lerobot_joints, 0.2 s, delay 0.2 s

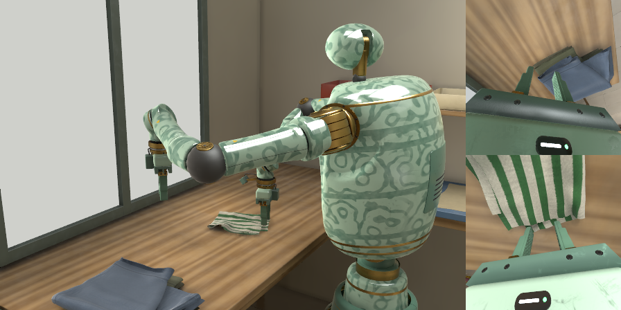R joints 93 20 -120 100 95 -71 89, 424 -79 32, 0 0 -100, 29 -96 0, 43. L joints 81 57 -63 94 126 -127 -57, 518 352 236, 0 0 -100, -69 72 0, 39. Torso joints 282. Base. Camera -359 1367 685, 52 -82 -25, -85 -53 -1
{"right_j1.pos": 92.7, "right_j2.pos": 19.7, "right_j3.pos": -119.8, "right_j4.pos": 100.4, "right_j5.pos": 95.5, "right_j6.pos": -70.5, "right_j7.pos": 88.8, "right_grip.pos": 39, "left_j1.pos": 80.8, "left_j2.pos": 56.5, "left_j3.pos": -63.0, "left_j4.pos": 94.3, "left_j5.pos": 125.6, "left_j6.pos": -127.3, "left_j7.pos": -56.5, "left_grip.pos": 36, "t1.pos": 282.4, "forward.pos": 0.0, "left.pos": 0.0, "turn_left.pos": 0.0}

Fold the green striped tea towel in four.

{"right_j1.pos": 89.8, "right_j2.pos": 18.7, "right_j3.pos": -120.2, "right_j4.pos": 97.4, "right_j5.pos": 93.2, "right_j6.pos": -69.0, "right_j7.pos": 87.7, "right_grip.pos": 39, "left_j1.pos": 80.8, "left_j2.pos": 56.5, "left_j3.pos": -63.0, "left_j4.pos": 94.2, "left_j5.pos": 125.6, "left_j6.pos": -127.3, "left_j7.pos": -56.6, "left_grip.pos": 36, "t1.pos": 282.4, "forward.pos": 0.0, "left.pos": 0.0, "turn_left.pos": 0.0}
